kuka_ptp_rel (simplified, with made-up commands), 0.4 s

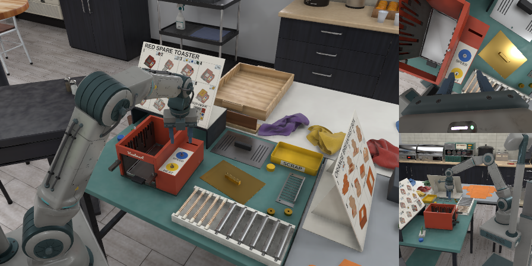R joints 12 26 39 96 -16 60 -29, 551 168 214, 4 7 -100, 87 -50 0, 52. Torso joints 440. Base. Camera 82 -660 913, 45 68 -58, 83 -55 0

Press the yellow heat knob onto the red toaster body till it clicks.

PTP_REL {A1 -0.01, A2 0.05, A3 -0.01, A4 -0.04, A5 -0.01, A6 0.02, A7 -0.01}
SET_base({forward 14.3, left -0.2, turn_left -2.09})
